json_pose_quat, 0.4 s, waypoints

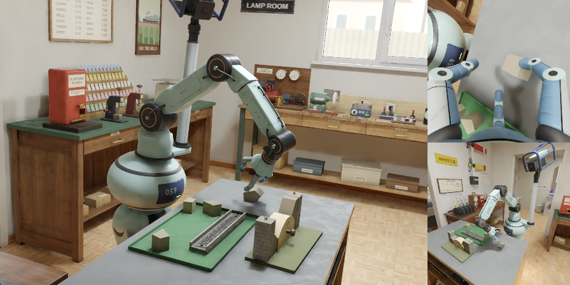R 382 131 100, -64 23 -74, 77 8 -64, 80, tips 0 -48 146, 42 24 146, -42 24 146. Base. Camera 1341 -1247 615, -63 75 -22, 76 65 6
{"arm": {"position": [0.382, 0.131, 0.100], "rotation": [0.329, -0.659, -0.658, 0.156], "gripper": 0.080, "thumb": [0.000, -0.048, 0.146], "index": [0.042, 0.024, 0.146], "middle": [-0.042, 0.024, 0.146]}, "base": [0.000, 0.000, 0.000]}

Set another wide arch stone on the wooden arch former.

{"arm": {"position": [0.387, 0.113, 0.090], "rotation": [0.429, -0.769, -0.464, 0.098], "thumb": [0.000, -0.049, 0.146]}}
